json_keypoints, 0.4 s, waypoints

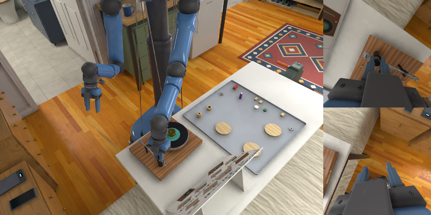R 522 -260 195, 39 -4 -92, -10 -100 0, 50. L 727 141 122, 14 -5 -99, -34 -94 0, 17. Base. Camera 1297 312 1109, -66 -16 -73, -17 98 -6
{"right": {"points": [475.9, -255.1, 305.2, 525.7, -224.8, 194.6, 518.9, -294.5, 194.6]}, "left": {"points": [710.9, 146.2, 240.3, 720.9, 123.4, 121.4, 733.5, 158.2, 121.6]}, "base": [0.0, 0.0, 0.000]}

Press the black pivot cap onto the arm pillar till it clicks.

{"right": {"points": [478.9, -254.4, 304.3, 528.4, -224.2, 193.5, 521.7, -293.9, 193.7]}, "left": {"points": [712.0, 146.7, 219.8, 723.7, 132.0, 100.9, 730.5, 150.8, 100.9]}}
